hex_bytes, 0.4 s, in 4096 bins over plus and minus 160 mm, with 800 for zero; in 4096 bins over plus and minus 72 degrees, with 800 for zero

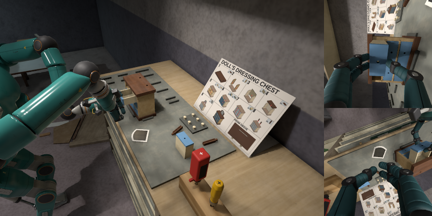R -158 476 596, 24 91 35, -24 -30 92, 3, tips 0 -11 145, 12 9 146, -12 9 146. L -207 549 809, 90 0 45, 0 100 0, 32, tips 0 25 145, 12 -24 146, -12 -24 146. Base. Camera 689, 0 60 80, 100 0 0

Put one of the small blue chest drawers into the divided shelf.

800800800800800800FA580080080080080080080080080080280287A800800800DC6800800800800800800800800800800800800
